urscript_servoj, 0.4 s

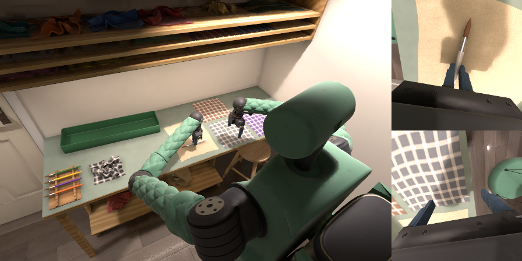R joints 51 64 -63 117 72 -89 -35, 647 -364 109, 0 1 -100, -100 9 0, 110. L joints 53 12 -69 87 53 -99 -30, 748 -125 22, -1 0 -100, 100 -9 -1, 11. Torso joints 701. Base. Camera -77 426 1045, 61 -41 -68, -52 -85 4
servoj([0.8882, 1.1241, -1.0912, 2.0506, 1.2533, -1.5616, -0.6188]) # right
rq_move(0) # right
servoj([0.9336, 0.2057, -1.1967, 1.5265, 0.9283, -1.7227, -0.5166]) # left
rq_move(230) # left
set_torso([0.701])
set_base([0.000, 0.000, 0.0000])

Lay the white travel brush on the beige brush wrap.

servoj([0.9292, 0.2052, -1.2003, 1.5189, 0.9227, -1.7130, -0.5212]) # left
rq_move(237) # left
set_base([0.000, 0.000, -0.0001])
